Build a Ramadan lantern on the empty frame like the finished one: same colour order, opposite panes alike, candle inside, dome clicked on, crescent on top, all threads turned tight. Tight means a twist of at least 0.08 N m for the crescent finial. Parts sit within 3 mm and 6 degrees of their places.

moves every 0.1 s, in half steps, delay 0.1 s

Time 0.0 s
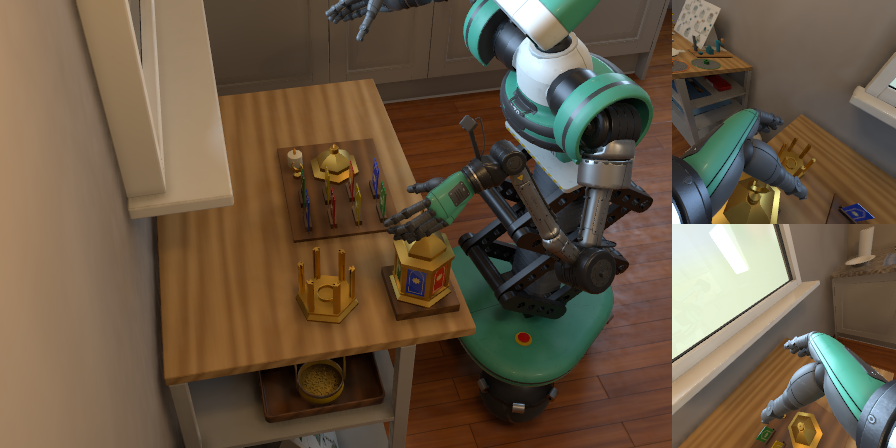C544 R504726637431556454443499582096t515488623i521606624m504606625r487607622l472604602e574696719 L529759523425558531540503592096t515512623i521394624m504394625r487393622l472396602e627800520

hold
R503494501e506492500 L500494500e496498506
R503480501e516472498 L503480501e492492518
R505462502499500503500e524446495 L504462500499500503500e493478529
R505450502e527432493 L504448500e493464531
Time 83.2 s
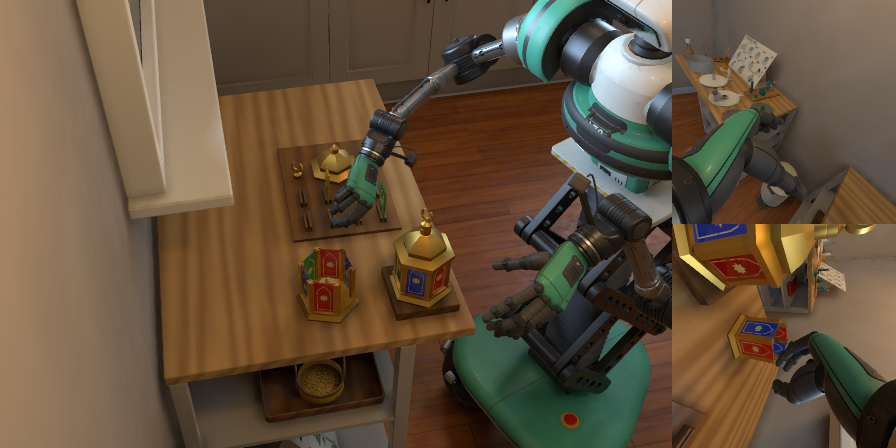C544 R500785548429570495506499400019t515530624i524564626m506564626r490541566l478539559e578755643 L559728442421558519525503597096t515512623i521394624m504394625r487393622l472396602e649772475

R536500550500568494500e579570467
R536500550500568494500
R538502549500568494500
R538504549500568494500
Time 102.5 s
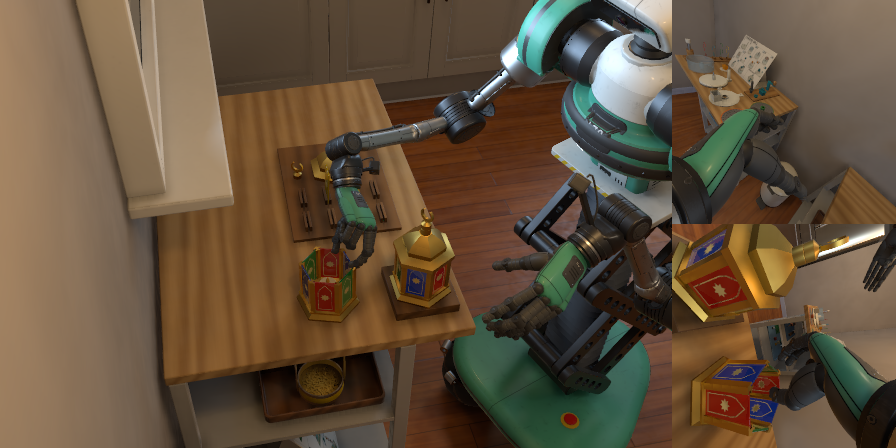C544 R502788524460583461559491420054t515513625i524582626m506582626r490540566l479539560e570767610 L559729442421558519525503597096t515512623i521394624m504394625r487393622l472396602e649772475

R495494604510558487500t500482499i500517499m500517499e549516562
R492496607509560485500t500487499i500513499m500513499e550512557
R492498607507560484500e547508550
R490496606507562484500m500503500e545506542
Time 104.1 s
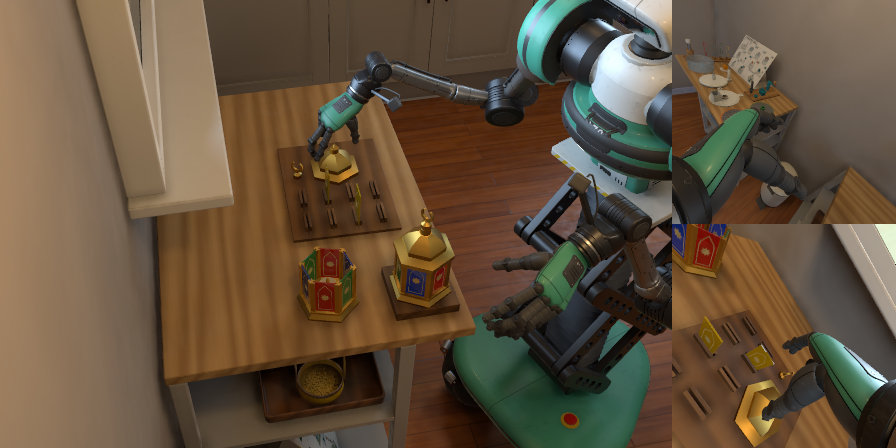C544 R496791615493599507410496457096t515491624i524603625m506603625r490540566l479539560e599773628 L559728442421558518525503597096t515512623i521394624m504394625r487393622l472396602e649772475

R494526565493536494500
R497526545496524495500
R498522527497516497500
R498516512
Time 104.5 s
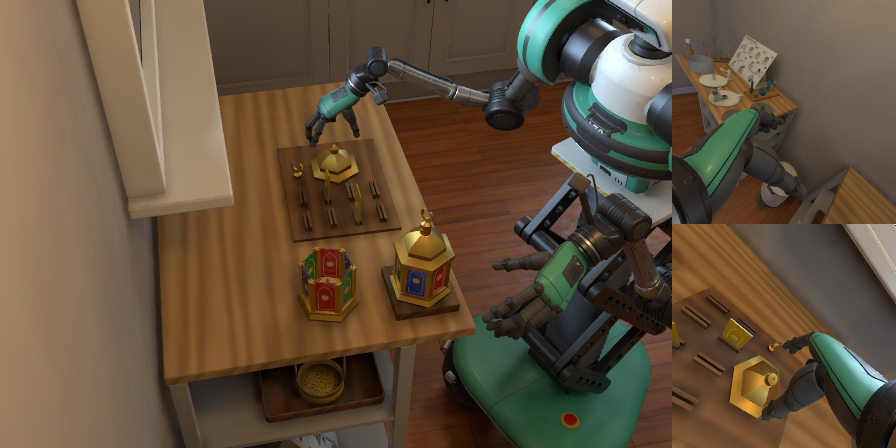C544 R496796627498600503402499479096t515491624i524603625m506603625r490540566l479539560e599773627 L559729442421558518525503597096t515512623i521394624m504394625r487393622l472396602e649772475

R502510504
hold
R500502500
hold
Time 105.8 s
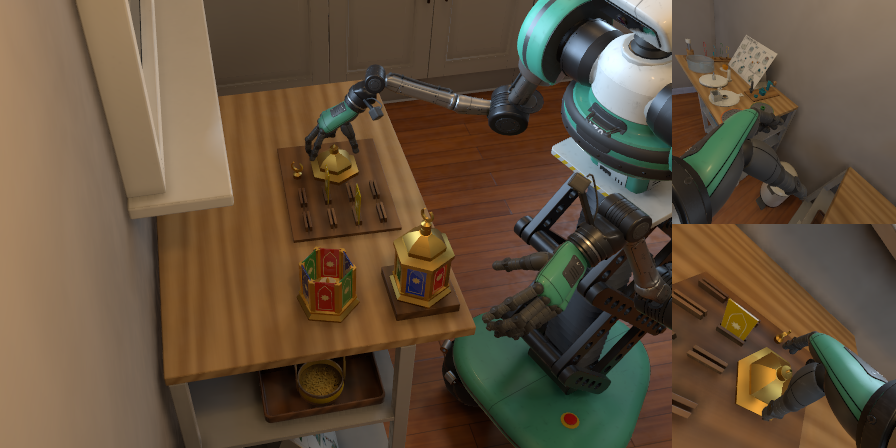C544 R495811628498600499402498483096t515491624i524603625m506603625r490540566l479539560e601775624 L559729442421558518525503597096t515512623i521394624m504394625r487393622l472396602e649772475

R500520500t500506500i500496500m500495500
Rt500506500i500495500m500495500
R500502500t500507500i500495500m500495500
Rt500502500i500495500m500495500
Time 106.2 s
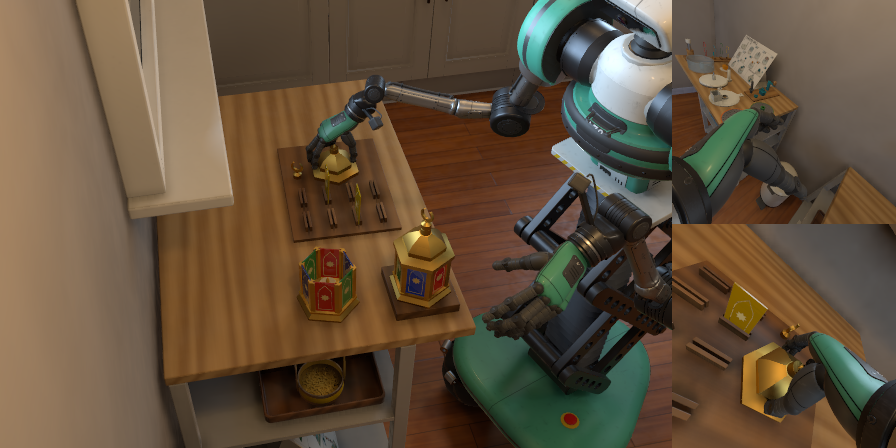C544 R495815628498600499402498483082t515499624i524597625m506597625r490540566l479539560e602775623 L559728442421558518525503597096t515512623i521394624m504394625r487393622l472396602e649772475

Ri500495500m500495500
Ri499500500m500495500
Ri500501500m500495500
Rm500495500
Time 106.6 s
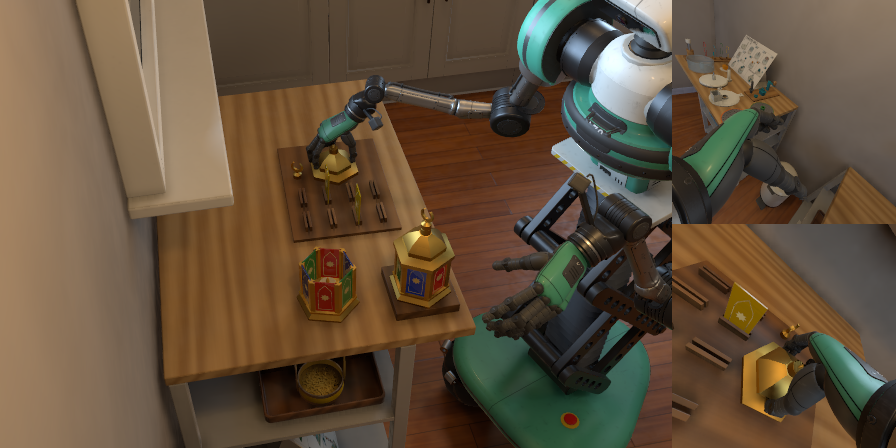C544 R495815628498600499402498483080t515499624i524595625m506593625r490540566l479539560e602775623 L559729442421558518525503597096t515512623i521394624m504394625r487393622l472396602e649772475

Rt500506501i500497500m500498500
Rt500513501i500494501m500495500r500500498l500501498
R502494499t501520501i499491501m500492500r500500497l500500497
R500486500t501520500i499491501m500490500l501500497
R498466501r500500497l501501497
R500446500r500500497l501501498
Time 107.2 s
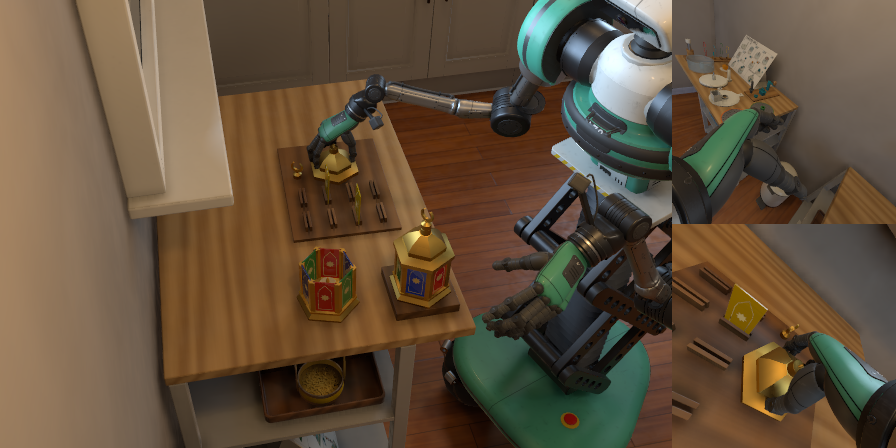C544 R495814628498600499401498483076t515502625i523593626m506593625r490540563l479539557e601775624 L559729442421558518525503597096t515512623i521394624m504394625r487393622l472396602e649772475

R500424494t500518500l500500498
R499408487r500500497l500500498e478494505
R495392478
R495382467499498498500r500501497l500501498
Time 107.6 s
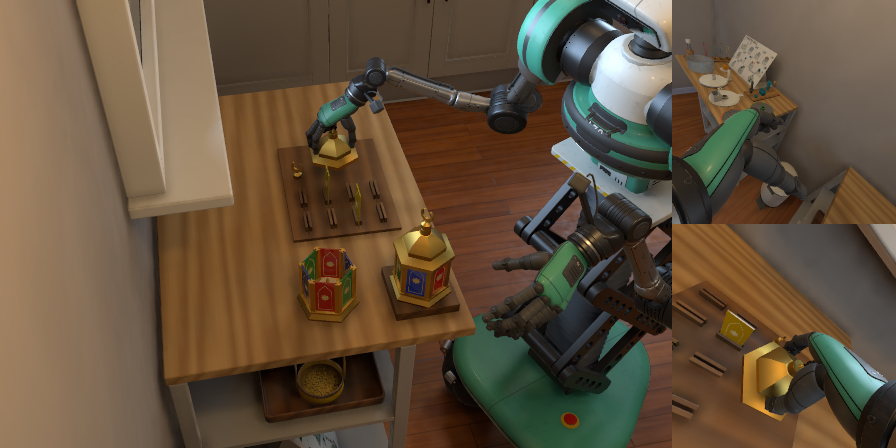C544 R495797626498600499402498483076t515502625i523593626m506593625r490540559l479540554e598774625 L559728442421558518525503597096t515512623i521394624m504394625r487393622l472396602e649772475

R494382453499496498500
R493386440
R493398425500496500500r500501499l500501499
R492410412500494500500
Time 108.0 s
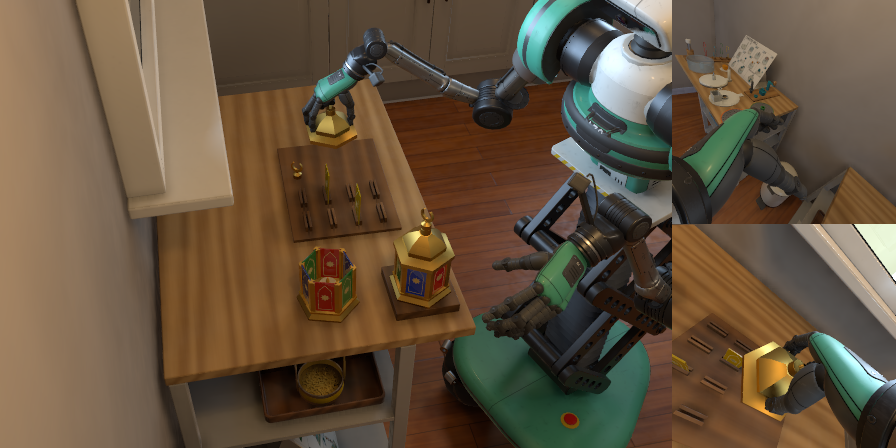C544 R494774616498600499402498481076t515502624i523593626m506593625r490541557l479541552e587770626 L559728442421558518525503597096t515512623i521394624m504394625r487393622l472396602e649772475

R491428400500494500500
R489442390500494500500r500501499
R488458382499492498500
R488468375500492500500
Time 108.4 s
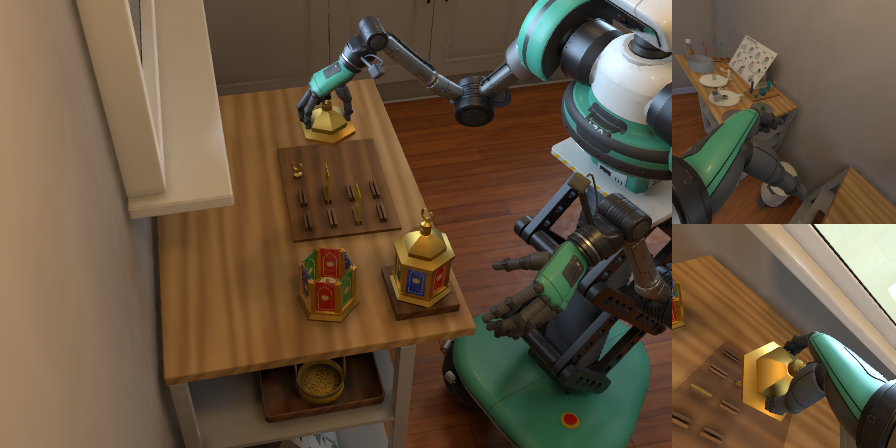C544 R492761597498600499403498477076t515502624i523593626m506593625r490542557l478542551e577767623 L559729442421558518525503597096t515512623i521394624m504394625r487393622l472396602e649772475

R488474371498492501500
R490478370498492501500
R488482371498492501500
R488490371500492500500
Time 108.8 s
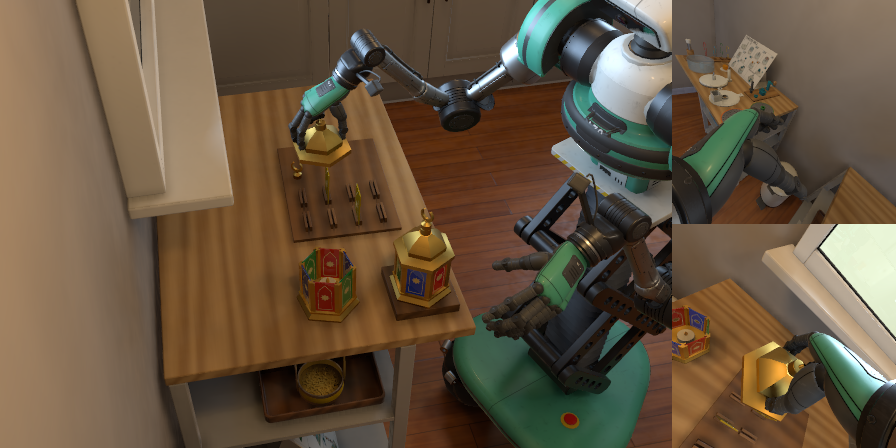C544 R489755568499600499404499471076t515502624i523593626m506593625r490543556l478542551e564762609 L559729442421558518525503597096t515512623i521394624m504394625r487393622l472396602e649772475

R489504375500492500500
R491520383499492503500
R491542394499494503500
R493562404498494501500
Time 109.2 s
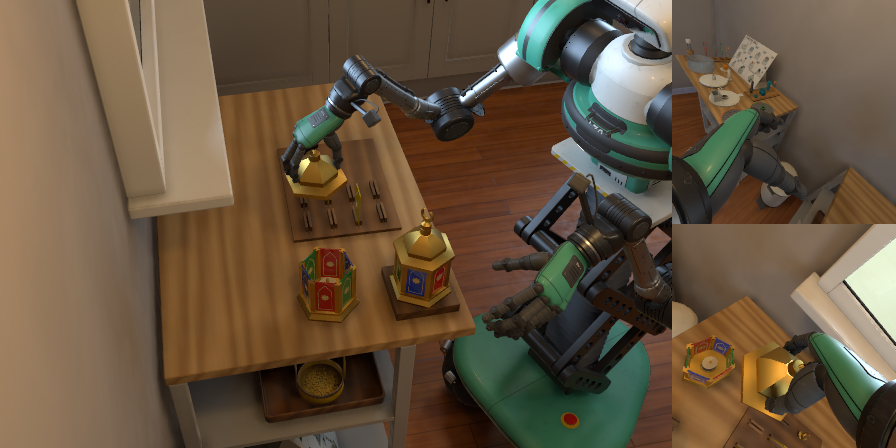C544 R487757542499600500406499465076t515502624i523593626m506593625r490543556l478542551e560759595 L559729442421558518525503597096t515512623i521394624m504394625r487393622l472396602e649772475

R496580422498494501500
R496586439
R497580456498498501500
R498566468498498501500
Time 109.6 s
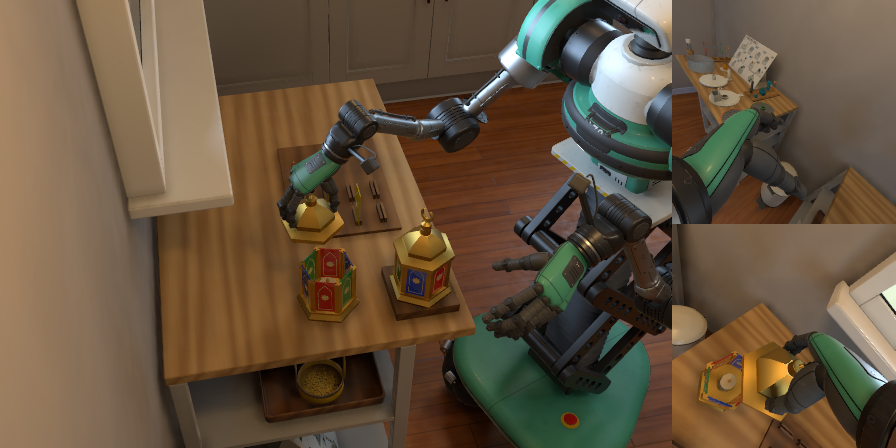C544 R485773526499600500407499463076t515502624i523593626m506593625r490543556l478542551e563761589 L559729442421558518525503597096t515512623i521394624m504394625r487393622l472396602e649772475

R499546483
R501528491
R501512497
R500504500
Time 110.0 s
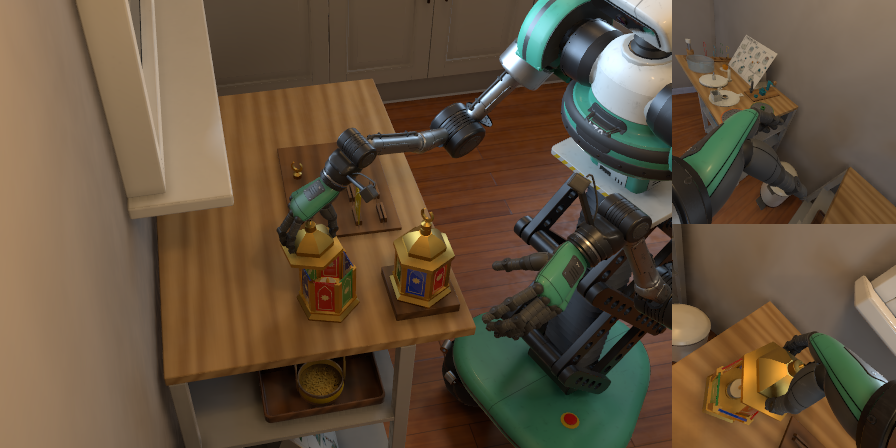C544 R485781522499600499407499462076t515502624i523593626m506593625r490543556l478542551e565763589 L559729442421558518525503597096t515512623i521394624m504394625r487393622l472396602e649772475

hold
hold
hold
R508500499500498500500
R516504496
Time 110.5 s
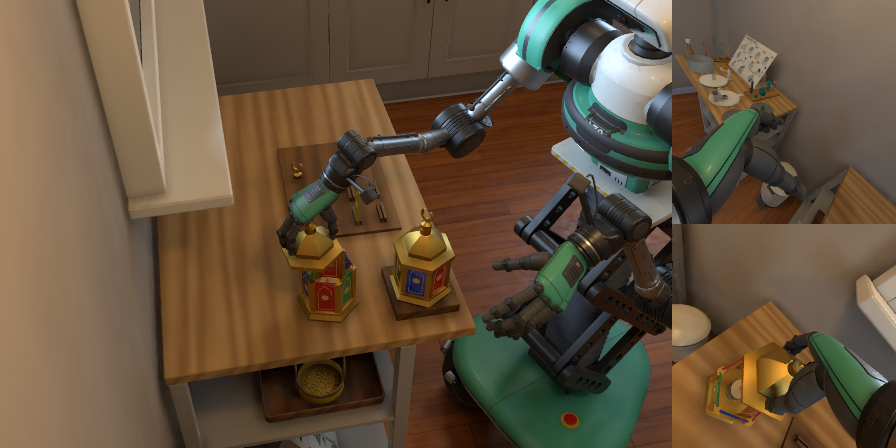C544 R485782522499600499408498462076t515502624i523593626m506593625r490543556l478542551e565763589 L559729442421558518525503597096t515512623i521394624m504394625r487393622l472396602e649772475

R526510489501496502500
R533514486499496503500
R531518487499496503500
R526520489
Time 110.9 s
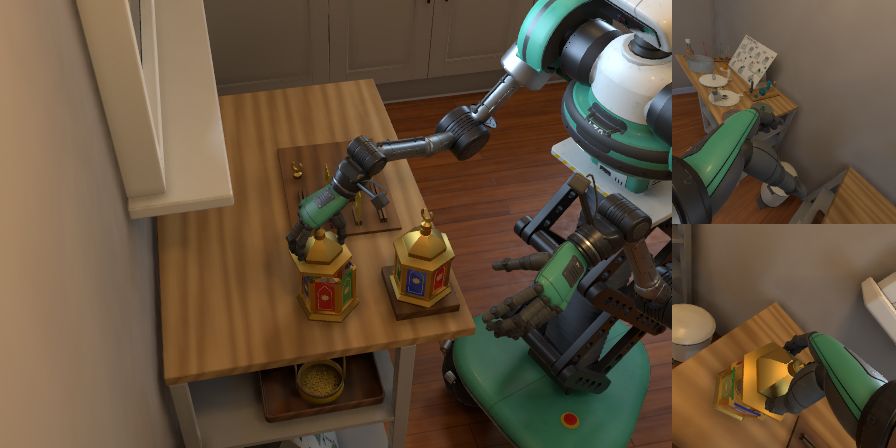C544 R491785520497600498409497459076t515502624i523593626m506593625r490543556l478542551e569766590 L559729442421558519525503597096t515512623i521394624m504394625r487393622l472396602e649772475

R515522494500498500500e506506508
R506522498
R501522502
R500518500
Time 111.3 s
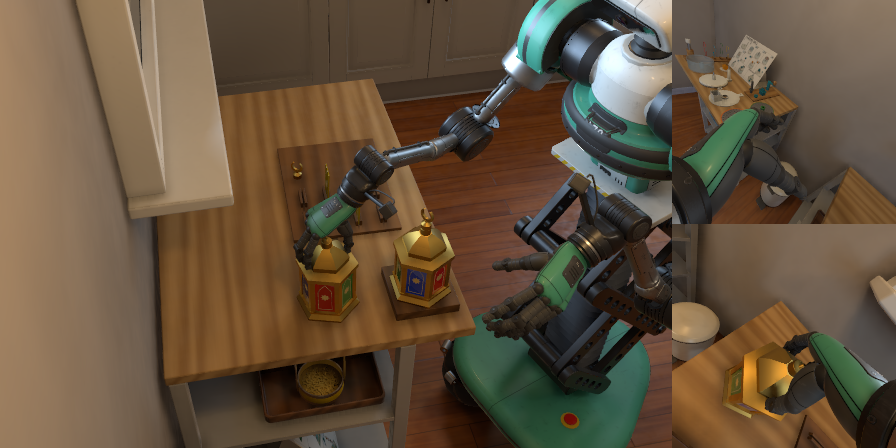C544 R493789519497600498409497459076t515502624i523593626m506593625r490543556l478542551e570767591 L559729442421558518525503597096t515512623i521394624m504394625r487393622l472396602e649772475

R500512500
R501508502
hold
hold
R501514502
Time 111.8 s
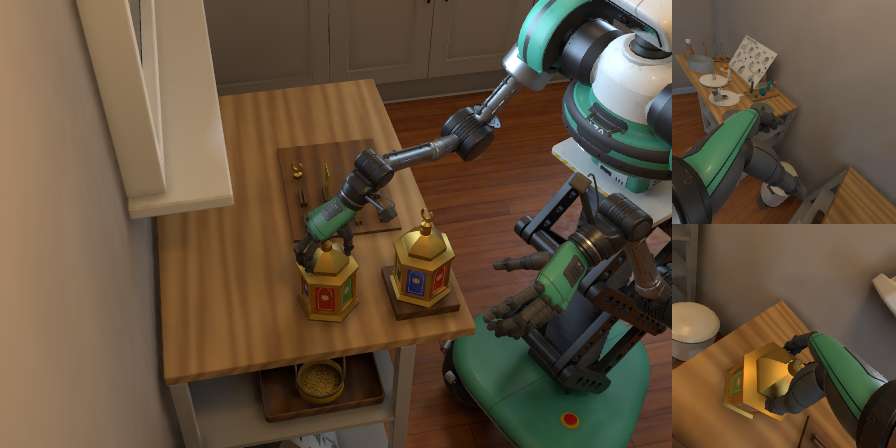C544 R493791519497600498409496459076t515502624i523593626m506593625r490543556l478542551e571767591 L559728442421558518525503597096t515512623i521394624m504394625r487393622l472396602e649772475

R501520502
R501530502
R501538502
hold
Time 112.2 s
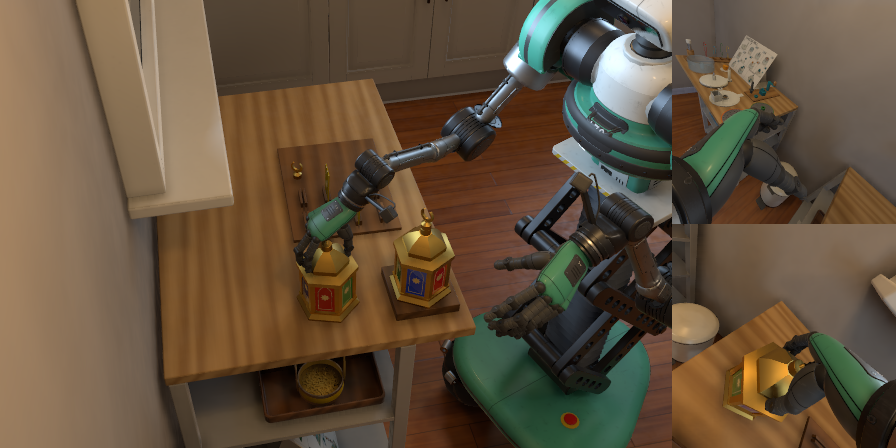C544 R493791519496600497409495459076t514501624i523592626m506592625r490543556l478542551e571767591 L560728442420558518525503597096t515512623i521394624m504394625r487393622l472396602e649772475

R502532504
R502518504
R502502504t501520500
R501492502
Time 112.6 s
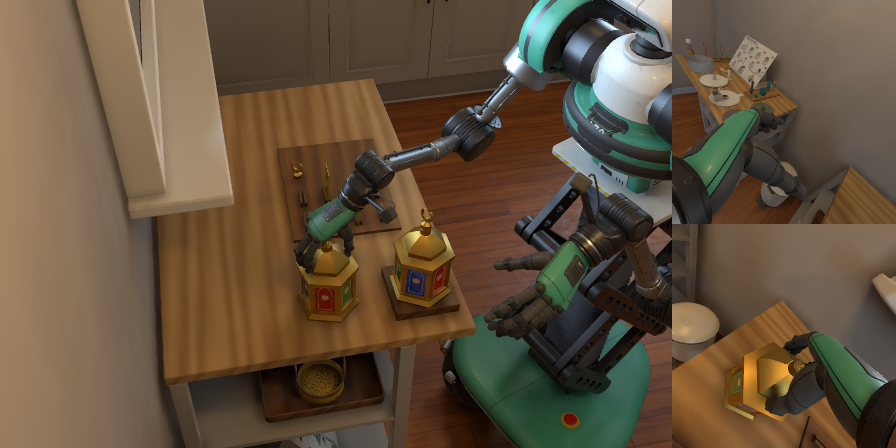C544 R493791519497600498409496459076t514502624i523592626m506593625r490543556l478542551e571768591 L559729442421558518525503597096t515512623i521394624m504394625r487393622l472396602e649772475

R501486502
R501484502
hold
hold
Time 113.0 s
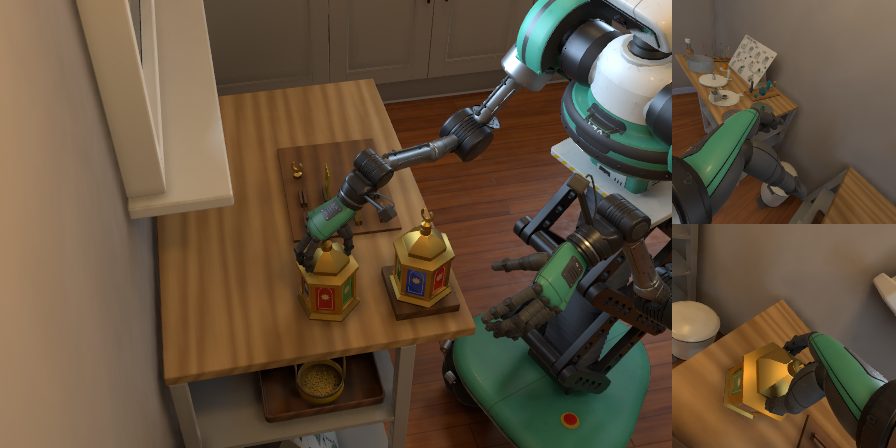C544 R493791519498600499409497459076t515502624i523593626m506593626r490543556l478542551e571768591 L559729442421558519525503597096t515512623i521394624m504394625r487393622l472396602e649772475

hold
hold
hold
hold
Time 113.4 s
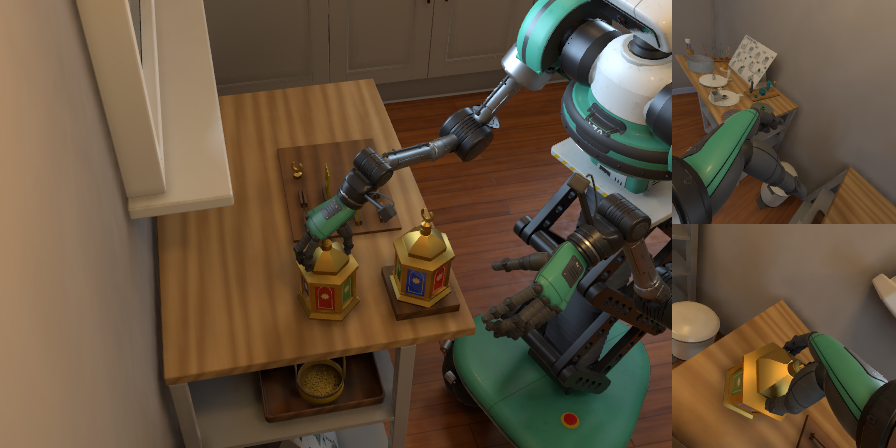C544 R493790519498600498409497459076t515502624i523593626m506593626r490543556l478542551e570767591 L559729442421558518525503597096t515512623i521394624m504394625r487393622l472396602e649772475

hold
R502494499
R500496500
R501498502
R503498501t500514500i500493500m500493499
R503498501t500505500i500498500m500498500
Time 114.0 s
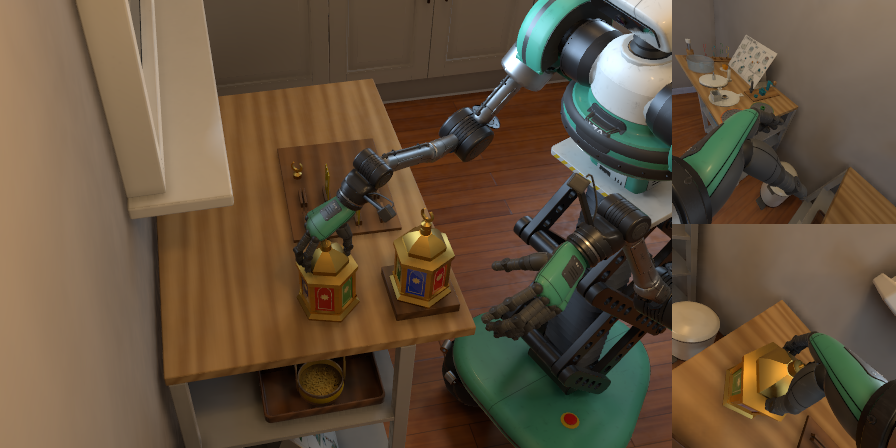C544 R493791519498600498409497459076t515502624i523593626m506593626r490543556l478542551e571767591 L559729442421558518525503597096t515512623i521394624m504394625r487393622l472396602e649772475

R503498501t500499500i500501500m500501500
R503492501t500499500i500501500m500501500
R503484501t500499500i500502500m500502500
R501472502t500498500i500502500m500502500
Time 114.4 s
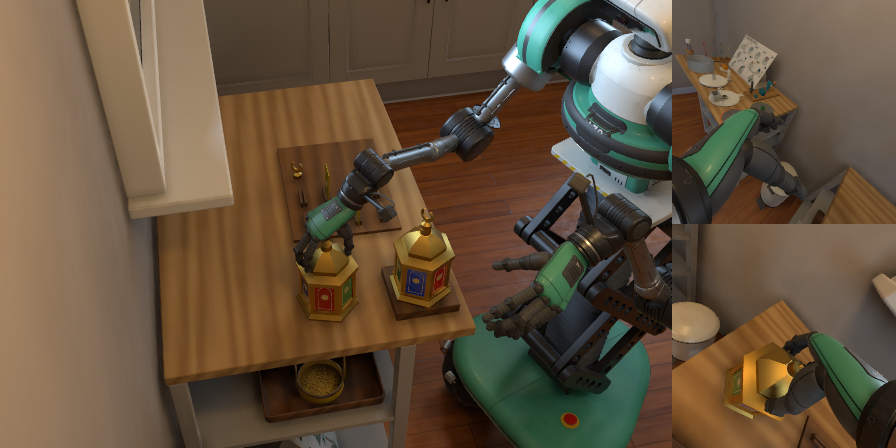C544 R493790519497600498409497459080t515500624i524595625m506595626r490543556l478542551e570767591 L559729442421558518525503597096t515512623i521394624m504394625r487393622l472396602e649772475

R500458504t500494500i500506500m500505500r500499501l500499501
R497450514500498500500t500492500i500507500m500507500r500499504l500499504
R494448528500496500500t500503501i500497500m500497500r500498510l501498508
R489458552502494499500t501513500i500488500m500489500
